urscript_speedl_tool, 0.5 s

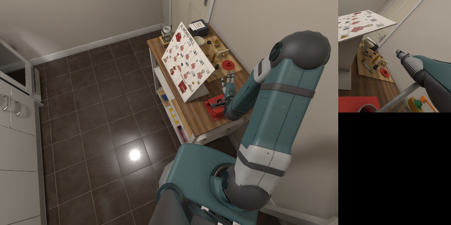R 326 727 462, 13 88 45, 24 -47 85, 30, tips 55 104 74, 27 143 97, 4 154 102. Base. Head 24 66. Camera 1726, 0 91 41, 100 0 0

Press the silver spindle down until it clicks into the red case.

speedl(in_tool([0.024, -0.003, 0.001, 0.00, 0.02, -0.04]), a=5)
rq_move(176)
set_thumb([0.000, 0.000, 0.000])
set_index([0.000, 0.000, 0.000])
set_middle([0.000, 0.000, 0.000])
set_base([0.000, 0.000, 0.000])
set_head([0.00, 0.00])
